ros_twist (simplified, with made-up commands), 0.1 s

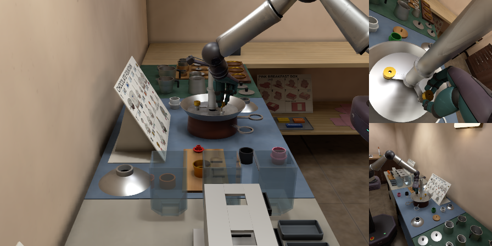R 516 -332 135, 0 0 -100, -49 -87 0, 18, tips 15 30 124, 24 62 125, 6 63 126, -10 43 56, -22 41 51. Base. Camera 657 1063 642, 0 -92 -39, -100 1 -1

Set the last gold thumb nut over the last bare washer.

twist: {linear: {x: -0.001, y: 0.002, z: -0.015}, angular: {x: 0.00, y: 0.00, z: 0.00}}
gripper: {position: 0.003}
thumb: {thumb_x: 0.000, thumb_y: 0.000, thumb_z: 0.000}
index: {index_x: 0.000, index_y: 0.000, index_z: 0.000}
middle: {middle_x: 0.000, middle_y: 0.000, middle_z: 0.000}
ring: {ring_x: 0.000, ring_y: 0.000, ring_z: 0.000}
little: {little_x: 0.000, little_y: 0.000, little_z: 0.000}
cmd_vel: {linear: {x: 0.000, y: 0.000}, angular: {z: 0.00}}
